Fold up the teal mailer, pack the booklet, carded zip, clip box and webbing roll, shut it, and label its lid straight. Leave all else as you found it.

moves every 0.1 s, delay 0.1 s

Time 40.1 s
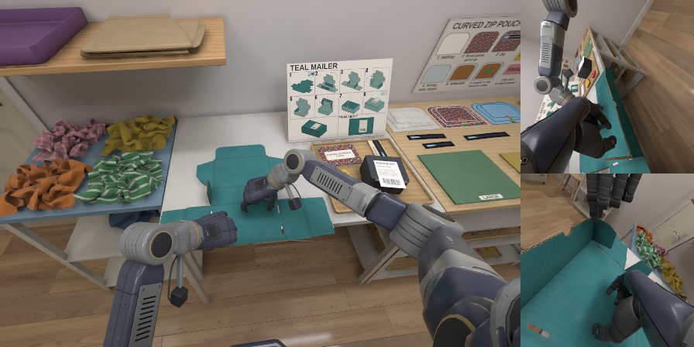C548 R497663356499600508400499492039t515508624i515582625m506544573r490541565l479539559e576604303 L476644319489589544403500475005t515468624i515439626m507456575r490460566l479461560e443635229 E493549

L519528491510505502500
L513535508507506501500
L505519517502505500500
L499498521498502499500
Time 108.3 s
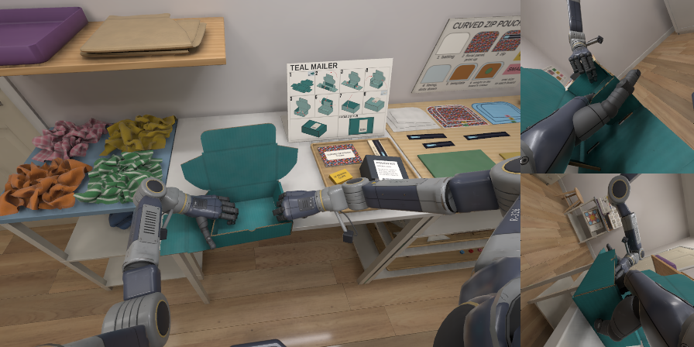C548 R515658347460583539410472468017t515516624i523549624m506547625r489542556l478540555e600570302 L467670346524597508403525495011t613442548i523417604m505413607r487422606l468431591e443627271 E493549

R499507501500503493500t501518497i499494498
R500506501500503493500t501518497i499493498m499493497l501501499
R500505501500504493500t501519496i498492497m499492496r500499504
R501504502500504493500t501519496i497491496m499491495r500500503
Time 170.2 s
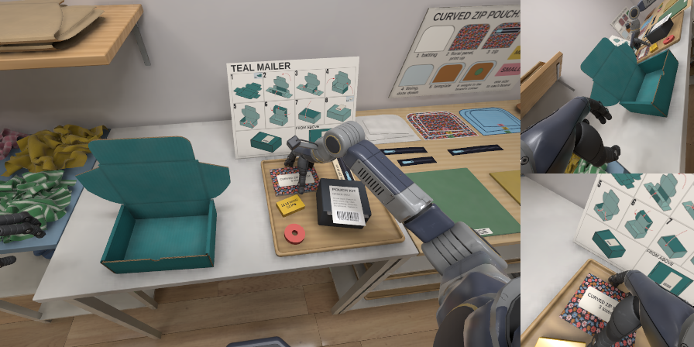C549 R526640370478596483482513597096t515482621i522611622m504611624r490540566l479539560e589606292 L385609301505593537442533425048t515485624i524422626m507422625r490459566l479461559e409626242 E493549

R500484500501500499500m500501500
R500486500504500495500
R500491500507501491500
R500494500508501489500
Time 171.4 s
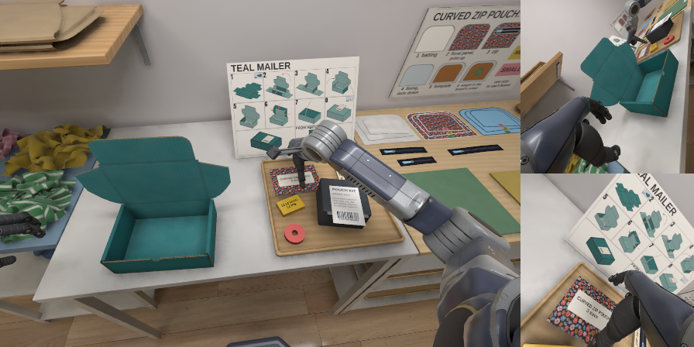C549 R527633371505600503486498599096t515482621i522611622m504613624r490540566l479539560e589600296 L385609301505593537442533425048t515485624i524422626m507422625r490459566l479461559e409626242 E493549

R501524497
R501522498
R501514499
R501511499
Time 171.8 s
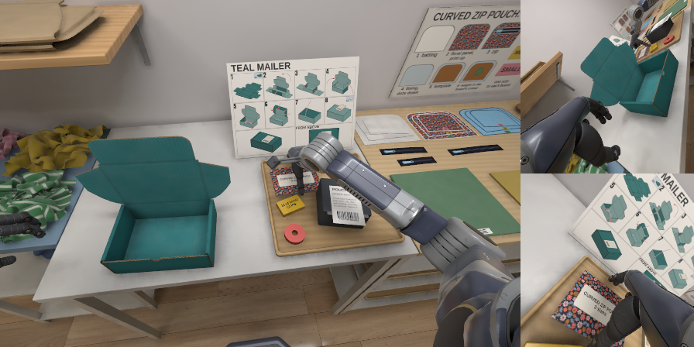C549 R527641371505600503485498599096t515482621i522611622m504613624r490540566l479539560e589604294 L385609301505593537442533425048t515485624i524422626m507422625r490459566l479461559e409626242 E493549

R500510499
R501506499
Re501498501
Rm500500501
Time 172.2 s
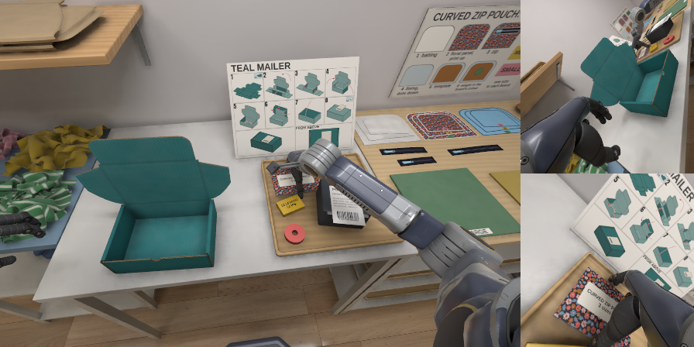C549 R527644371505600503485497599096t515481621i522611622m504613624r490540566l479539560e588606292 L385609301505593537442533425048t515485624i524422626m507422625r490459566l479461559e409626243 E493549

Rm499500502
Rt500510503i502491503m502489501
Rt500511504i502490504m502488501
hold
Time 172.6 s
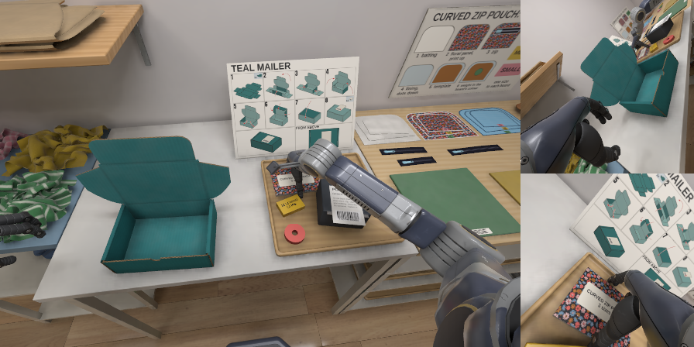C549 R527644371505600504485497599096t515484622i523605624m505610625r490540566l479539560e589606293 L385609301505593537442533425048t515485624i524422626m507422625r490459566l479461559e409626243 E493549

Rt500505502i501500500
Rm500494501
hold
Rt501503501
Rm500494500
hold
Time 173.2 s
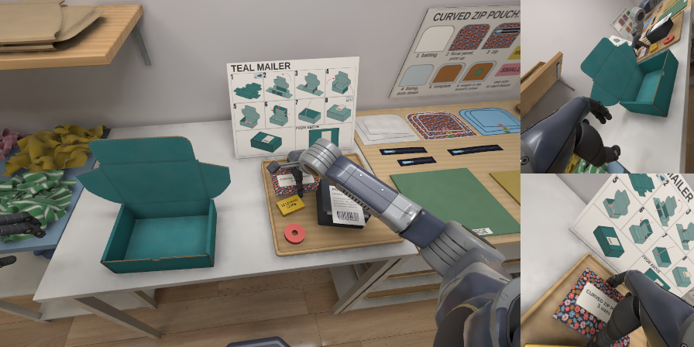C549 R527644371505600504486497599096t515485622i524604625m506605625r490540566l479539560e589606293 L385609301505593537442533425048t515485624i524422626m507422625r490459566l479461559e409626243 E493549

Rm500493501
Rt500507502m500498501
Rt500517504i499496501m500494501r500500499l500500499
Rt500525505i499491502m500489501r500500497l500500497
R500502499t501530505i499488503m500485501l501500497
Rr500500497
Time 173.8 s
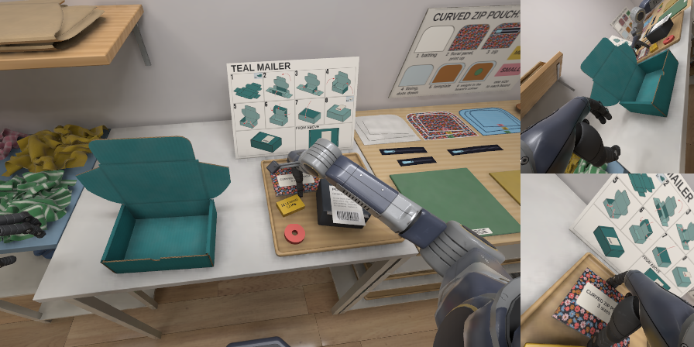C549 R527644371505600504486497599096t514487623i524604625m506603625r490540565l479539559e589606293 L385609301505593537442533425048t515485624i524422626m507422625r490459566l479461559e409626243 E493549

Rr500500497l501501497
hold
Rr500500497l500500498
Rr500500497l500500498
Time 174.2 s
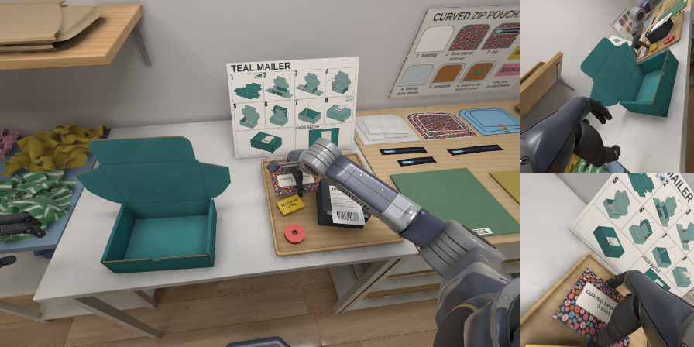C549 R527644371505600504486497599096t514487623i523603625m506602625r490540561l479540555e589605293 L385609301505593537442533425048t515485624i524422626m507422625r490459566l479461559e409626243 E493549

hold
hold
R501499499r500501498l500501499
R500495498
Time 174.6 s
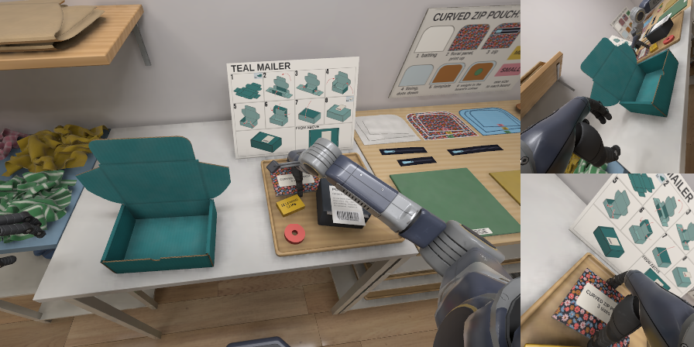C549 R527644371505600503486497599096t514487623i523603625m506602625r490540558l479540553e589605293 L385609301505593537442533425048t515485624i524422626m507422625r490459566l479461559e409626243 E493549

R500492499
R500487499r499501499l500501499
R501472499
R501457499e504480514
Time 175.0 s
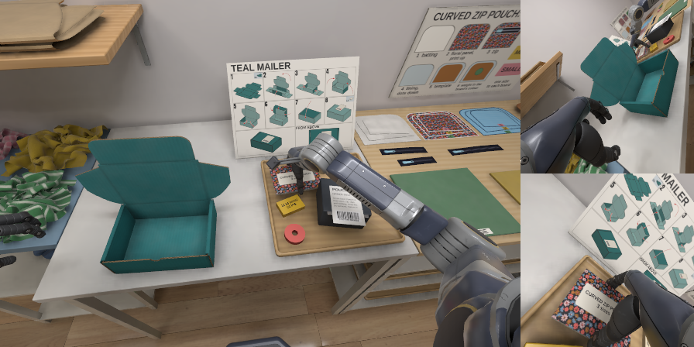C549 R527639370505600503486498599096t515487623i524602625m506602625r490542557l478541552e589604293 L385609301505593537442533425048t515485624i524422626m507422625r490459566l479461559e409626242 E493549

R500451499r500502499e503475517
R500454499e501477516
R500472499
R500491499
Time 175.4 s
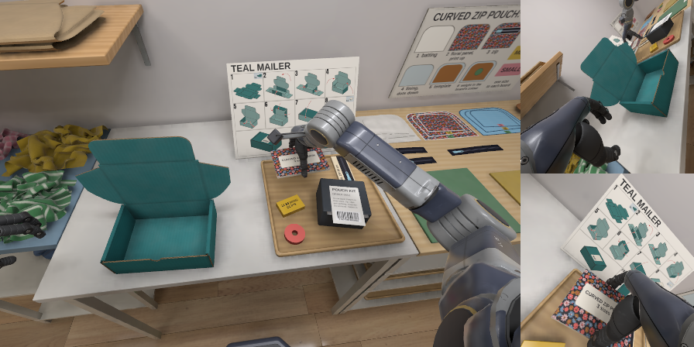C549 R527620371505600503486497599096t515487623i524602625m506602625r490543556l478541551e590595300 L385609301505593537442533425048t515485624i524422626m507422625r490459566l479461559e409626242 E493549

hold
hold
hold
R489499477500501500500
R477498455
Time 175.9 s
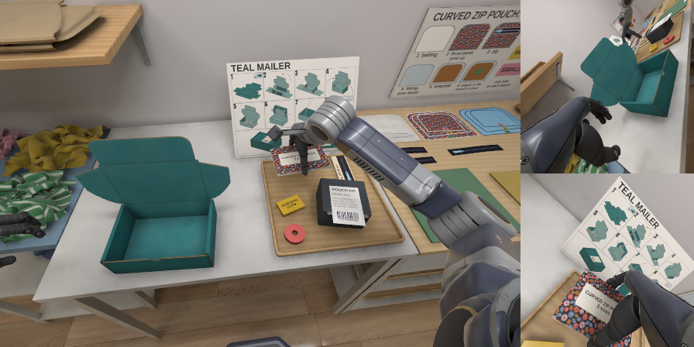C549 R527619371505600503485498599096t515487623i524602625m506602625r490543556l478541551e590594301 L385609301505593537442533425048t515485624i524422626m507422625r490459566l479461559e409626242 E493549

R472497447500502500500e491507502
R472498447e487505506
R472499448500502500500e482505508
R472499448e476505511
